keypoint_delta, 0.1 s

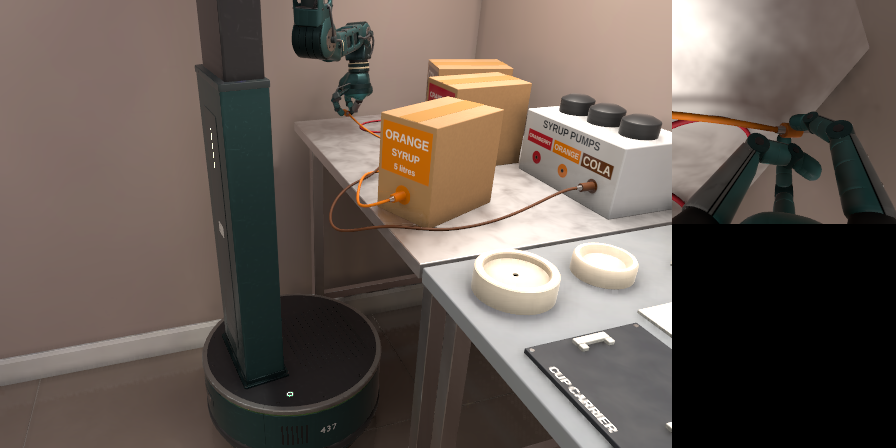R 37 434 1594, -20 86 47, -33 -51 80, 25, tips 0 29 106, 14 8 151, -14 8 150. Base. Camera 1290, 0 45 89, 100 0 0

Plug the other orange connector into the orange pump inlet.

R524468470495485526511497503t500501500i481489488m519489488 B500500500
